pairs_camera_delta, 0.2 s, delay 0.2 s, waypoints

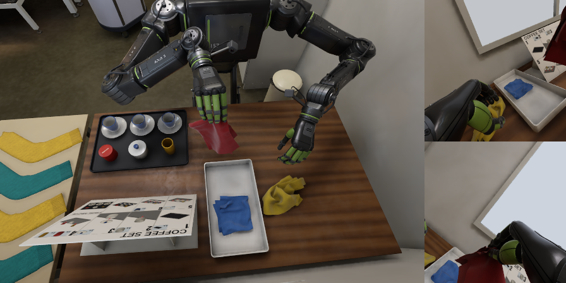R 23 -66 530, 17 89 41, 21 38 -90, 0, tips 15 40 126, 23 50 126, 3 49 125, -13 47 122, -28 49 109. L 244 39 679, -37 58 73, 11 -75 65, 35, tips 15 -22 125, 21 -72 125, 4 -72 125, -13 -72 122, -27 -75 109. Base. Camera 802, 1 -44 -90

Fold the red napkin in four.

R: position x=-2 y=+2 z=-1 thumb thumb_x=+2 thumb_y=+22 thumb_z=-8 index index_x=-3 index_y=-11 index_z=-5 middle middle_x=+1 middle_y=-5 middle_z=-2 ring ring_x=+0 ring_y=+0 ring_z=+0 little little_x=+0 little_y=+1 little_z=+0 | L: position x=-2 y=+2 z=-1 rotation rx=-0.2 ry=+0.2 rz=+0.0 grip=-1 thumb thumb_x=+0 thumb_y=+0 thumb_z=+0 index index_x=+0 index_y=+0 index_z=+0 middle middle_x=+0 middle_y=+1 middle_z=+0 ring ring_x=+0 ring_y=+0 ring_z=+0 little little_x=+0 little_y=+0 little_z=+0 | base forward=-34 left=+20 turn_left=+0.0
